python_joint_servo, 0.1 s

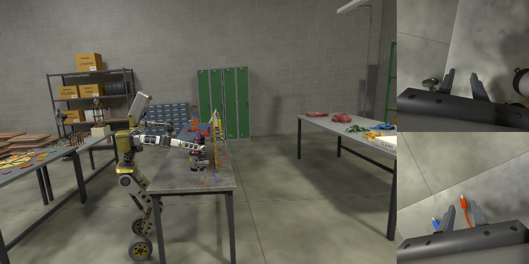R joints 93 46 -117 63 -88 79 -47, 511 -427 805, -11 -23 -97, -90 44 0, 36. L joints 92 86 -97 110 -106 89 -79, 374 468 881, 6 25 -97, 97 -25 0, 36. Torso joints 352. Base. Camera 201 -2030 1500, 18 96 -21, 98 -20 -7
right.servo_j([1.623, 0.808, -2.051, 1.106, -1.528, 1.371, -0.816])
right.gripper.move(0.036)
left.servo_j([1.611, 1.495, -1.690, 1.926, -1.853, 1.546, -1.381])
left.gripper.move(0.036)
torso.move(0.352)
base.move(0.000, 0.000, 0.000)

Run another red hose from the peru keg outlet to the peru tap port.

right.servo_j([1.589, 0.791, -2.049, 1.078, -1.529, 1.344, -0.819])
